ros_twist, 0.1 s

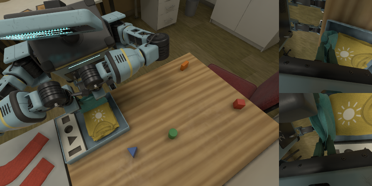R 355 -113 891, -35 17 -92, 93 -4 -36, 9. L 349 -14 889, -37 -3 -93, 93 -2 -37, 8. Base. Camera 814 -8 1456, -51 24 -83, 51 86 -6

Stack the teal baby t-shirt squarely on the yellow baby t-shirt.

right_twist: {linear: {x: 0.067, y: -0.006, z: -0.005}, angular: {x: 0.00, y: 0.00, z: 0.00}}
right_gripper: {position: 0.001}
left_twist: {linear: {x: 0.060, y: 0.003, z: -0.009}, angular: {x: 0.00, y: 0.00, z: 0.00}}
left_gripper: {position: 0.000}
cmd_vel: {linear: {x: 0.000, y: 0.000}, angular: {z: 0.00}}
